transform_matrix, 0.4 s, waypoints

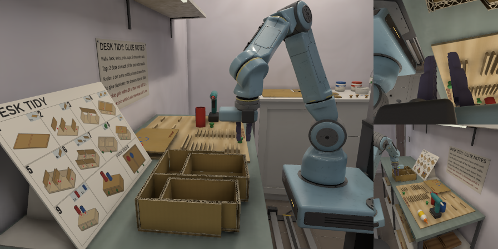R 351 227 965, 0 -12 -99, 100 3 0, 15. Base. Camera 381 976 1205, 18 -95 -26, -98 -18 -3
matrix: -0.035 0.999 0.000 0.351 0.992 0.034 -0.119 0.227 -0.119 -0.004 -0.993 0.965; gripper: 0.015
base: 0.000 0.000 0.000

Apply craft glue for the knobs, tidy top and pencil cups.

matrix: -0.030 1.000 0.011 0.355 0.939 0.032 -0.343 0.083 -0.343 0.000 -0.939 0.964; gripper: 0.053
